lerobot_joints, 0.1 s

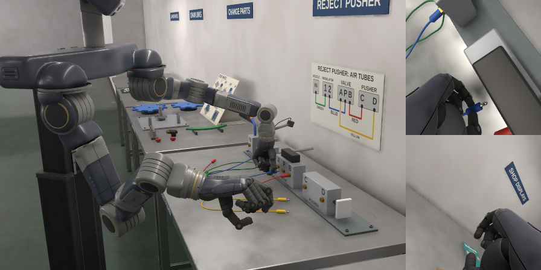R joints -7 26 37 104 33 -68 -53, 591 -281 228, 61 0 -79, 75 31 58, 14, tips 17 26 106, 17 67 107, 6 44 75, -10 40 66, -22 39 59. L joints 77 77 -102 73 80 -77 128, 443 476 46, 35 -46 -82, 54 -61 57, 0, tips 16 -37 105, 18 -58 108, 7 -45 62, -10 -43 56, -22 -42 51. Torso joints 652. Base. Camera 802 -1098 631, -36 90 -25, 93 36 -4
{"right_j1.pos": -7.1, "right_j2.pos": 25.8, "right_j3.pos": 36.6, "right_j4.pos": 104.3, "right_j5.pos": 32.8, "right_j6.pos": -68.2, "right_j7.pos": -53.4, "right_grip.pos": 15, "right_thumb_x.pos": 16.8, "right_thumb_y.pos": 26.3, "right_thumb_z.pos": 106.4, "right_index_x.pos": 17.2, "right_index_y.pos": 67.5, "right_index_z.pos": 107.4, "right_middle_x.pos": 6.2, "right_middle_y.pos": 43.5, "right_middle_z.pos": 74.5, "right_ring_x.pos": -10.0, "right_ring_y.pos": 40.1, "right_ring_z.pos": 66.2, "right_little_x.pos": -21.7, "right_little_y.pos": 39.0, "right_little_z.pos": 59.3, "left_j1.pos": 77.1, "left_j2.pos": 76.9, "left_j3.pos": -101.9, "left_j4.pos": 72.6, "left_j5.pos": 80.3, "left_j6.pos": -77.4, "left_j7.pos": 128.4, "left_grip.pos": 0, "left_thumb_x.pos": 16.4, "left_thumb_y.pos": -37.4, "left_thumb_z.pos": 104.9, "left_index_x.pos": 18.4, "left_index_y.pos": -57.5, "left_index_z.pos": 107.8, "left_middle_x.pos": 6.5, "left_middle_y.pos": -45.2, "left_middle_z.pos": 62.3, "left_ring_x.pos": -10.1, "left_ring_y.pos": -43.5, "left_ring_z.pos": 55.7, "left_little_x.pos": -22.1, "left_little_y.pos": -42.0, "left_little_z.pos": 50.7, "t1.pos": 651.6, "forward.pos": 0.0, "left.pos": 0.0, "turn_left.pos": 0.0}

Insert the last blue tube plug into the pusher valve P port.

{"right_j1.pos": -7.1, "right_j2.pos": 25.8, "right_j3.pos": 36.6, "right_j4.pos": 104.3, "right_j5.pos": 32.8, "right_j6.pos": -68.2, "right_j7.pos": -53.4, "right_grip.pos": 15, "right_thumb_x.pos": 16.9, "right_thumb_y.pos": 26.5, "right_thumb_z.pos": 105.8, "right_index_x.pos": 16.7, "right_index_y.pos": 67.5, "right_index_z.pos": 107.3, "right_middle_x.pos": 6.2, "right_middle_y.pos": 43.7, "right_middle_z.pos": 74.9, "right_ring_x.pos": -9.7, "right_ring_y.pos": 40.4, "right_ring_z.pos": 66.0, "right_little_x.pos": -21.4, "right_little_y.pos": 38.9, "right_little_z.pos": 59.6, "left_j1.pos": 75.7, "left_j2.pos": 76.8, "left_j3.pos": -101.3, "left_j4.pos": 70.3, "left_j5.pos": 80.6, "left_j6.pos": -77.7, "left_j7.pos": 127.6, "left_grip.pos": 0, "left_thumb_x.pos": 21.0, "left_thumb_y.pos": -60.6, "left_thumb_z.pos": 89.1, "left_index_x.pos": 24.3, "left_index_y.pos": -33.1, "left_index_z.pos": 89.3, "left_middle_x.pos": 6.6, "left_middle_y.pos": -44.8, "left_middle_z.pos": 62.5, "left_ring_x.pos": -10.4, "left_ring_y.pos": -42.8, "left_ring_z.pos": 55.9, "left_little_x.pos": -21.5, "left_little_y.pos": -41.6, "left_little_z.pos": 51.0, "t1.pos": 651.6, "forward.pos": 0.1, "left.pos": 0.1, "turn_left.pos": 0.0}
